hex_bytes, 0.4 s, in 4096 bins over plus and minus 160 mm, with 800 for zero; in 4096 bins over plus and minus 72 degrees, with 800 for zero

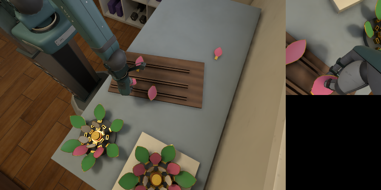R -85 612 314, 15 80 58, -19 60 -78, 0, tips 15 39 124, 21 55 125, 4 52 125. Base. Camera 710, -4 92 39, 100 4 0

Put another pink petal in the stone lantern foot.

7E97446BB80080980BFFF800800800800800800800800800800800800
